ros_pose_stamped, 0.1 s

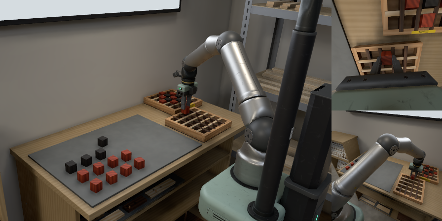R 592 -305 883, 0 0 -100, 2 -100 0, 30. Camera -338 930 1530, 60 -69 -40, -74 -67 6
pose: {position: {x: 0.5921, y: -0.3048, z: 0.8827}, orientation: {x: -1.000, y: -0.010, z: 0.001, w: 0.001}}
gripper: {position: 0.0297}

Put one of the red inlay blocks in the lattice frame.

pose: {position: {x: 0.5925, y: -0.3049, z: 0.8751}, orientation: {x: -1.000, y: -0.010, z: 0.000, w: 0.000}}
gripper: {position: 0.0197}
